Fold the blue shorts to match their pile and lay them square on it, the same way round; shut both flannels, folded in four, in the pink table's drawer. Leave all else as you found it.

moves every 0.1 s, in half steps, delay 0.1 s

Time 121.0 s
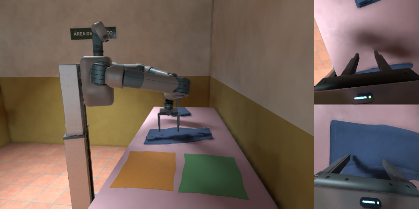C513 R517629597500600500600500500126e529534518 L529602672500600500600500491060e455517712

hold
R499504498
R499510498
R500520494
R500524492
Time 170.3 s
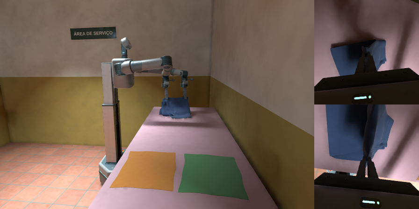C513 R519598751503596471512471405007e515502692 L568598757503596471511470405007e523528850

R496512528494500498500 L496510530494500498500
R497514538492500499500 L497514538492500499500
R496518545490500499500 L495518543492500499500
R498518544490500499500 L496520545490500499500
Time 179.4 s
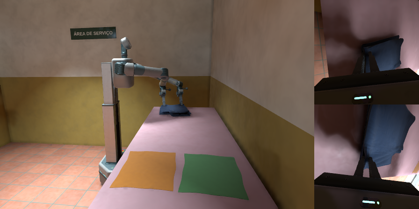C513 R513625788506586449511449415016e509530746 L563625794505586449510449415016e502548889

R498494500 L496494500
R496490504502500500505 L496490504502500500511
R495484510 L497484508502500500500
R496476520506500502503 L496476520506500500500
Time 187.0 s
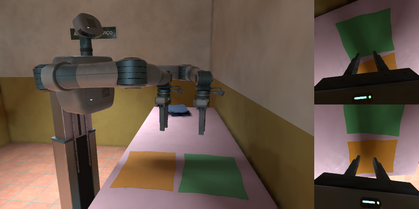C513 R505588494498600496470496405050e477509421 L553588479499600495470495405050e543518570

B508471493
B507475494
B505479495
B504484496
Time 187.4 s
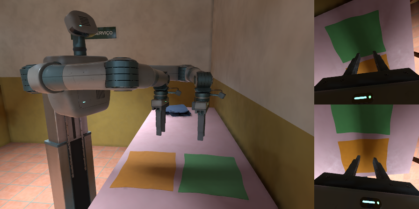C513 R502588479498600496468496405050e471509406 L548588463499600495468495405050e541518553

B503488497
B502492498
hold
hold
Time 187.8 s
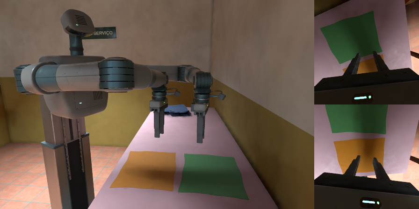C513 R500588474498600496468496405050e468509400 L547588457499600495467495406050e540518546

hold
R482508506500498500500 L485506511500498500500
R464518510502494499500 L470516520502494499500
R441532514502492499500 L450532534502492499500
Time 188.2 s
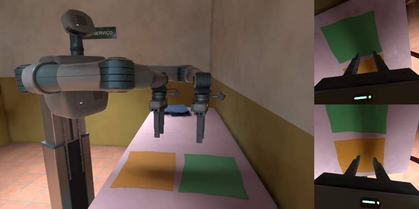C513 R499589475498600496468495405050e468509400 L546589459499600495468495405050e539518546

R426542520502488499500 L438542544502488499500
R419552524502486499500 L433550548503486501500
R417558525504486500500 L432556549503486501500
R417562525504486500500 L433562548504486500500
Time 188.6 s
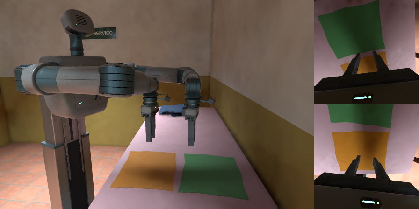C513 R488596478499600497475497403050e468513399 L537596466500600496474496404050e539521552

R418564523504486500500 L434564546504486500500
R421566523504486500500 L438566544504486500500
R424568524502486499500 L439568543503484501500
R424570524502486499500 L440570540503486501500
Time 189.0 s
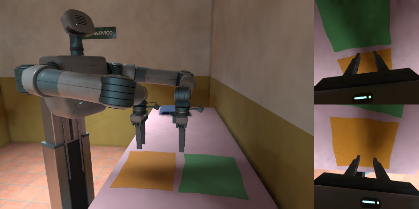C513 R475607482500600499482499402050e468521400 L527607473500600499482499402050e539527557

R425572523502488499500 L442570539503488501500
R426572520503490501500 L445572537503490501500
R431574520 L448574533500492500500e490542515
R445576516500494500500 L459576524500494500500
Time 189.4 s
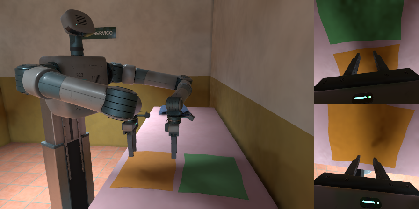C513 R463619485500600500489500401050e469532403 L518619480500600500489500401050e537535560

R462576511 L471574517500496500500
R480566505500496500500 L484566509
R491552501 L492552502
R495532499 L496532500
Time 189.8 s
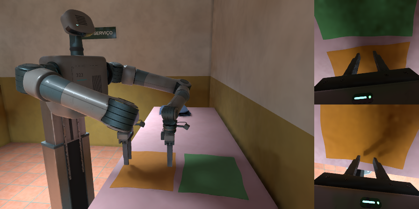C513 R457631487500600500491500400050e468542406 L513631483500600500491500400050e536542561

hold
R497504499
hold
hold
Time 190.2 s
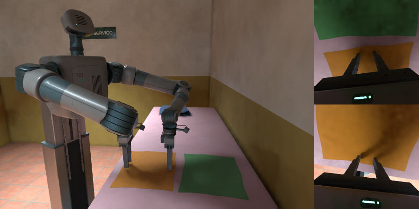C513 R457634487500600500492500400050e467545406 L513634483500600500491500400050e535544561

hold
hold
hold
R496498498
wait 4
R497500499 L497500499
R497502499 L497502499
R497504499 L497504499
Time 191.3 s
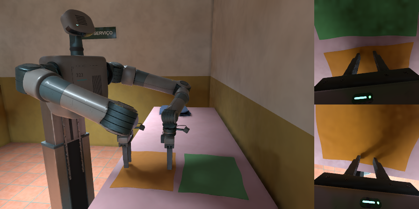C513 R457634487500600500492500400050e467545406 L513634483500600500491500400050e535544561

R497506499 L497506499
R498506501 L497506499
R498506501 L497506499
R497504499 L497504499
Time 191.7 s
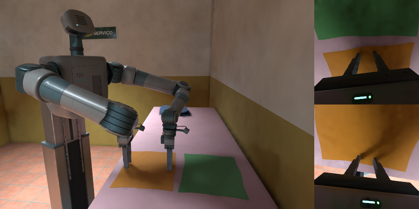C513 R457635487500600500492500400050e467546406 L513635483500600500491500400050e535545561

R497504499 L497504499
R499504498 L497506499
R499506498 L497506499
R499506498 L497506499
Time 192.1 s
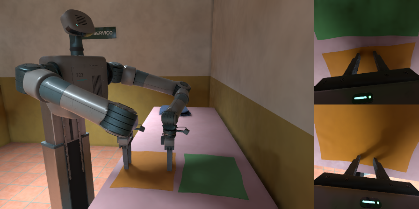C513 R457636487500600500492500400050e466546406 L513636482500600500491500400050e535546561

R497506499 L497506499
R497504499500500500497
R497506499500500500490 L497504499500500500490
R499504498500500500495 L497504499500500500490
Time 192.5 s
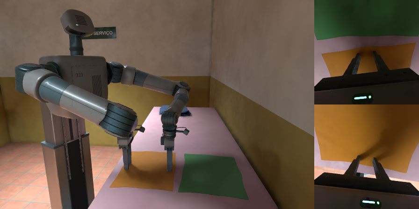C513 R457637487500600500492500400047e466547406 L513637482500600500491500400050e535546561

R499504498500500500503
L498504501500500500503
R499502498499500498492 L498504501500500500496
L498502501
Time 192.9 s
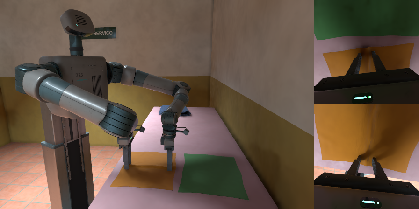C513 R457637487500600500492500400043e466547406 L513637482500600500491500400043e535546561

hold
hold
hold
L497504499
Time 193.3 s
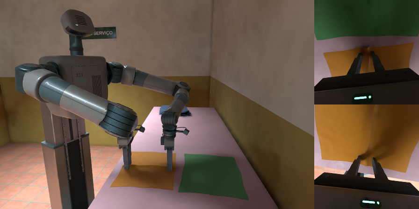C513 R457637487500600500492500400043e466547406 L513637482500600500491500400037e535546561

R496504498500500500494 L497504499500500500493
hold
R496502498500500500494 L498502501500500500493
hold
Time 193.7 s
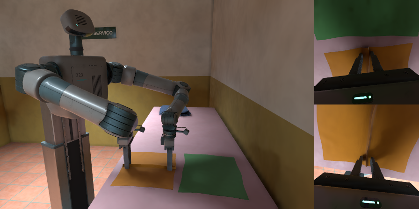C513 R457637487500600500492500400029e466547406 L513637482500600500491500400030e535546561

R497502499500500500493 L497504502500498500494
hold
R497504499499500498494 L497504502500500500494
hold
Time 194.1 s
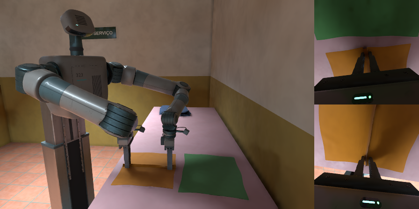C513 R457637487500600500492500400017e466547406 L513637482500600499492500400017e534546561

R499502498500500500496 L498502501501500502494
hold
R498504497500500500495 L497504499500500500495
L497504499500500500495
